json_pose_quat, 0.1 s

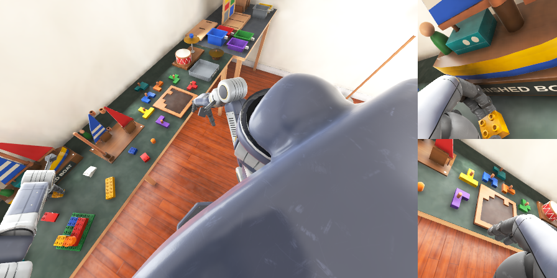R 379 -338 203, 0 0 -100, 100 0 0, 96, tips 15 -12 123, 21 106 124, 4 106 125, -13 107 122, -28 104 102. L 663 321 23, 2 2 -100, -62 -79 -3, 25, tips 15 -28 124, 24 -68 125, 5 -68 124, -10 -40 62, -21 -39 56. Base. Camera 79 -49 725, 34 -37 -87, -73 -68 0
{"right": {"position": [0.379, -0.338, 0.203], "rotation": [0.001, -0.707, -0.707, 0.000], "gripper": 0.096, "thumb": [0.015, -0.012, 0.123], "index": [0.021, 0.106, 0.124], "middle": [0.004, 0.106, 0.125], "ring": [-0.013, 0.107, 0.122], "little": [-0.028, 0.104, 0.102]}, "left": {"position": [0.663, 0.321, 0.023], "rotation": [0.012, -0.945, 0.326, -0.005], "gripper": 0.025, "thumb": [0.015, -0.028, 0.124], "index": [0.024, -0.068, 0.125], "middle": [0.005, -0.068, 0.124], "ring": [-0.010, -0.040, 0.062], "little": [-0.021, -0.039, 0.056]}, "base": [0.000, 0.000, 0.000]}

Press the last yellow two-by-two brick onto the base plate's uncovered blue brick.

{"left": {"position": [0.662, 0.321, 0.039], "gripper": 0.011, "thumb": [0.020, -0.064, 0.107], "index": [0.021, -0.046, 0.118], "middle": [0.005, -0.048, 0.116], "ring": [-0.010, -0.040, 0.059], "little": [-0.021, -0.039, 0.055]}}
